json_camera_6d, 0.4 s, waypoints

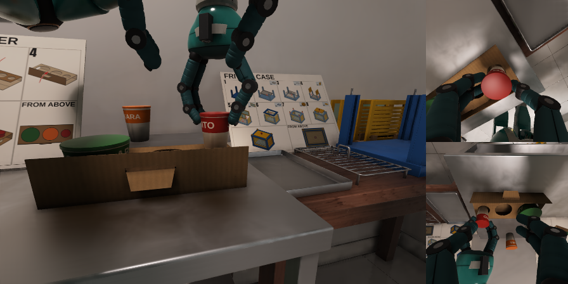R -17 -90 190, -16 73 66, -95 6 -30, 66, tips 0 -42 146, 12 41 147, -12 41 147. L 5 -44 315, 0 97 24, 91 10 -41, 40, tips 0 30 145, 12 -27 147, -12 -28 146. Base. Head 34 13. Camera 135, 0 -97 -23
{"right": {"position": [-0.017, -0.090, 0.190], "rotation": [0.259, 0.678, -0.688, -0.953, 0.064, -0.296], "gripper": 0.066, "thumb": [0.000, -0.042, 0.146], "index": [0.012, 0.041, 0.147], "middle": [-0.012, 0.041, 0.147]}, "left": {"position": [0.005, -0.044, 0.315], "rotation": [0.421, -0.214, 0.881, 0.907, 0.104, -0.409], "gripper": 0.040, "thumb": [0.000, 0.030, 0.145], "index": [0.012, -0.027, 0.147], "middle": [-0.012, -0.028, 0.146]}, "base": [0.000, 0.000, 0.000], "head": [0.601, 0.233]}

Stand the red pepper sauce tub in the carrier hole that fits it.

{"right": {"position": [-0.017, -0.090, 0.190], "rotation": [0.259, 0.678, -0.688, -0.953, 0.064, -0.296], "gripper": 0.066, "thumb": [0.000, -0.042, 0.146], "index": [0.012, 0.042, 0.147], "middle": [-0.012, 0.041, 0.147]}, "left": {"position": [0.005, -0.012, 0.324], "rotation": [0.421, -0.217, 0.881, 0.907, 0.096, -0.410], "gripper": 0.025, "thumb": [0.000, 0.022, 0.143], "index": [0.012, -0.021, 0.145], "middle": [-0.012, -0.021, 0.145]}, "base": [0.000, 0.000, 0.000], "head": [0.600, 0.232]}
